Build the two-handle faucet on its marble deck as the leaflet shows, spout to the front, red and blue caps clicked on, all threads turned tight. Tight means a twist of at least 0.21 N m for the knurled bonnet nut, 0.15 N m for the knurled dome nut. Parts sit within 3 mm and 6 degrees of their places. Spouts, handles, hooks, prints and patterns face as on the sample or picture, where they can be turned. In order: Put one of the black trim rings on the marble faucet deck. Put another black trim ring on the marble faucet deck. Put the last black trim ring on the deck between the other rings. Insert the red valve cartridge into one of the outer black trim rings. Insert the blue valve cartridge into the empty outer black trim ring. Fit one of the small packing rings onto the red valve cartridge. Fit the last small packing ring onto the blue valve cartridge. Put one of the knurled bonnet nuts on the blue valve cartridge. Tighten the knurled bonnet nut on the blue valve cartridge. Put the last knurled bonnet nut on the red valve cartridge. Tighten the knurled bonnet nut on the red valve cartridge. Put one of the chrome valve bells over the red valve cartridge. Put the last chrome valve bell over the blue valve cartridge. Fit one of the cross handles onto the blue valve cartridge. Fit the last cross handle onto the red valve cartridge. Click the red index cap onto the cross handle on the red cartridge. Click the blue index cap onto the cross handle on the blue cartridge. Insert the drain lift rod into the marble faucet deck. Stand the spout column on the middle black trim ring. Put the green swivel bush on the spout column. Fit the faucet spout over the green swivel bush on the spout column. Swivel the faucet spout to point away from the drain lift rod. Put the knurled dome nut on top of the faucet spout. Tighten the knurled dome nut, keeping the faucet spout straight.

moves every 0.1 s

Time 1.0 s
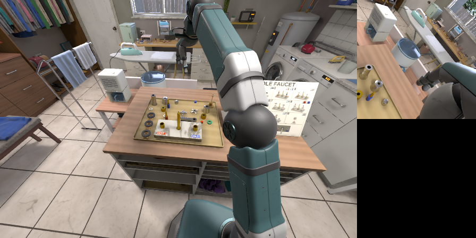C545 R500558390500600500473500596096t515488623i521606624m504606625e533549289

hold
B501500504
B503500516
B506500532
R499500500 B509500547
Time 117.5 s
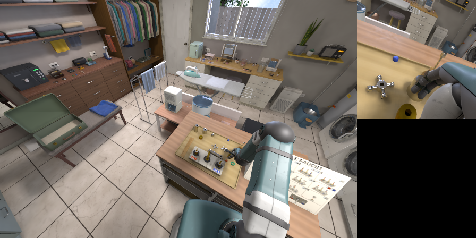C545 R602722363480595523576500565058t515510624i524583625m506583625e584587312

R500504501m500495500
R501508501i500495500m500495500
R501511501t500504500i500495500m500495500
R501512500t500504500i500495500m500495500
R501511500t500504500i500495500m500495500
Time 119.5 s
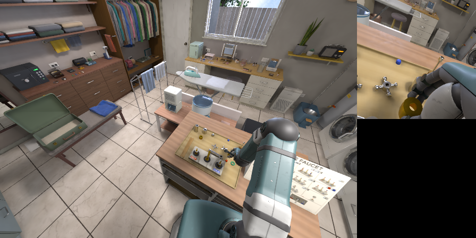C545 R596714359480595523574499567027t515524624i524566625m507567625e580579309

R465464476499495500500
R462469475499494501500
R461475475500494501500
R463481476500494500500
R473495483500495500500
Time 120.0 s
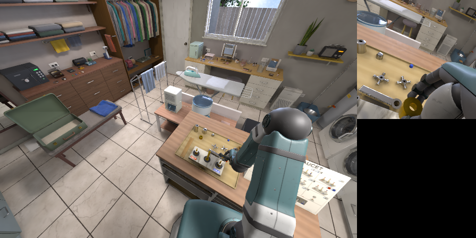C545 R577698345478595521567499574027t515524624i524566625m507567625e569562301

R485507491
R494508498499499501500
hold
hold
R499499499
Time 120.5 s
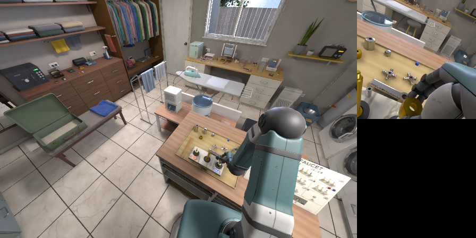C545 R573700343477595520565500576027t515524624i524566625m507567625e568563303

R500500500
R500503502499498499500
R500508502498496498500
R500518501
R500526501
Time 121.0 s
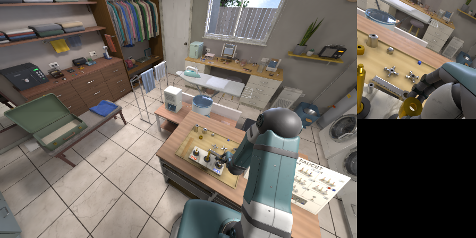C545 R573704343478596517562500578027t515524624i524566625m507567625e568567306

R501526500
R501522500
R501516499500500500500
R501511500
R500507499
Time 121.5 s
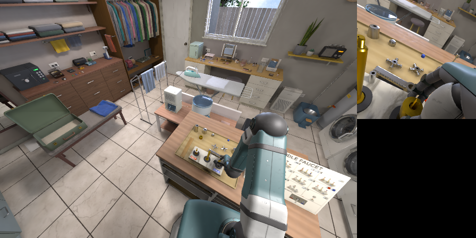C545 R574714344478596518563500578027t516524624i524565625m507566625e571577312

hold
hold
R499505499
R499504499
R499499499
R499493500
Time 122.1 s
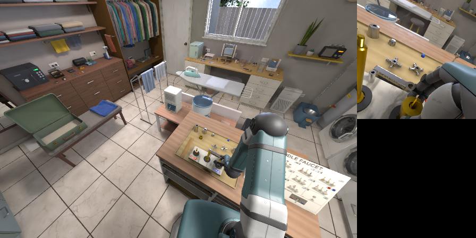C545 R574714343478596517563500578027t516524624i524565625m507566625e571576312

R499485500
R500478499
R500476500
R500477500
R500480500
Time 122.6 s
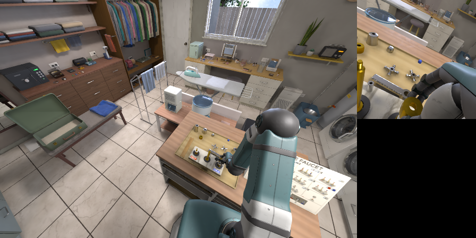C545 R574704343478596517563500578027t516524624i524565625m507567625e568566305

R500485500
R500492500
hold
hold
R500502500501502501500
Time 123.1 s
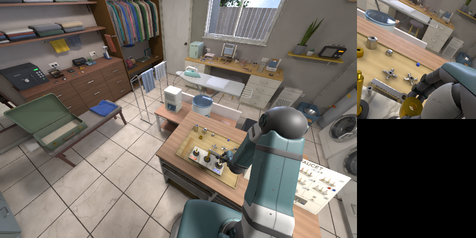C545 R574700343478596517563500578027t516524624i524565625m507567625e567562302

R500504499502504503500
R500506499503505504500
R500509499503505503500
R500517500502503502500
R501525500t502517496
